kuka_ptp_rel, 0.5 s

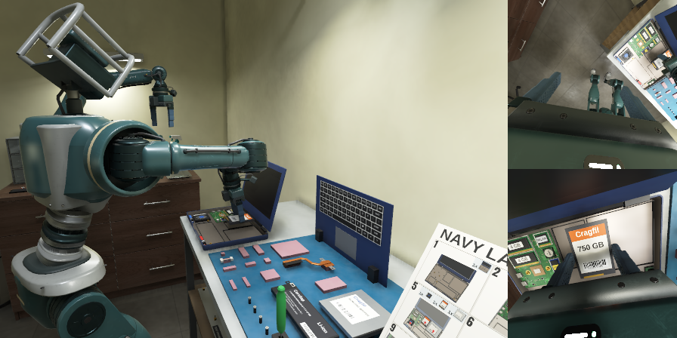R joints 87 29 -104 89 -103 75 94, 521 -141 59, 15 -9 -98, -51 -86 0, 69. L joints 141 37 -124 81 -52 98 -146, 472 250 406, 0 0 -100, 0 -100 0, 110. Torso joints 409. Base. Camera -309 -879 490, 76 61 -21, 62 -78 -1

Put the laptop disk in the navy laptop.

R: PTP_REL {A1 -2.48, A2 -6.84, A3 0.02, A4 -10.15, A5 0.66, A6 -1.95, A7 -3.19}
R: GRIP(54.6)
L: PTP_REL {A1 -0.05, A2 0.01, A3 -0.01, A4 -0.07, A5 -0.02, A6 0.00, A7 -0.07}
